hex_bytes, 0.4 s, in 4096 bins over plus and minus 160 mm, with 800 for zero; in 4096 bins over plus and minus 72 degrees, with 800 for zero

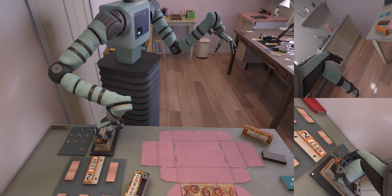R -210 618 593, 0 100 0, -100 0 3, 32, tips 12 17 104, 20 62 106, 5 61 105. L 457 403 1066, 0 100 0, -92 0 40, 81, tips 13 10 103, 18 -89 104, 3 -90 105. Base. Camera 1519, -1 57 82, 100 3 0

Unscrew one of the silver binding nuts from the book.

8017FC7F07FC801C7A9868008008008008008008008008008027FB802800800800000800800800800800800800800800800800800
